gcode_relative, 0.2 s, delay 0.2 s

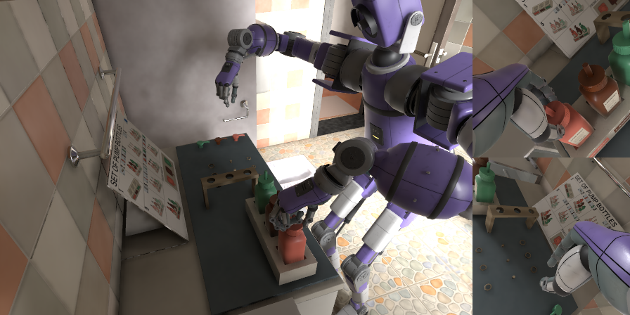R 394 -361 1066, 0 0 -100, 84 54 0, 10, tips 15 29 124, 15 65 125, 6 43 74, -10 40 65. L 464 177 987, -1 1 -100, -92 40 1, 36, tips 16 -21 124, 24 -72 125, 6 -72 125, -10 -40 63. Base. Camera 744 548 1497, -30 -76 -57, -92 40 -5

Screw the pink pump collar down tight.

T1 G91 G1 X0.0 Y0.0 Z0.0 A0.0 B0.0 C0.0 S10.0
T2 G91 G1 X-0.5 Y0.1 Z-0.2 A0.0 B-0.2 C-20.4 S21.4
T2 M100 (ring) 0.0 0.0 -1.8
